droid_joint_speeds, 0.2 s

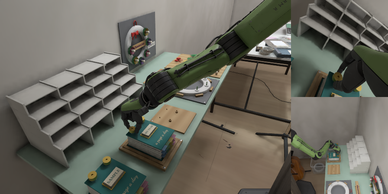R joints 3 39 80 -75 82, 429 -540 80, 3 -4 -100, 16 -99 4, 9, tips 13 29 125, 16 64 125, 7 44 69, -10 40 61. Torso joints 846. Base. Camera 719 -131 518, -56 -64 -53, -73 68 -5

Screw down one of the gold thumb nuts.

[0.50, -0.18, -0.46, -0.80, 1.34, 1.00, 0.000, 0.000, 0.000, 0.000, 0.000, 0.000, 0.000, 0.000, -0.007, 0.000, 0.003, -0.005, 0.000, 0.000, 0.000, 0.00]
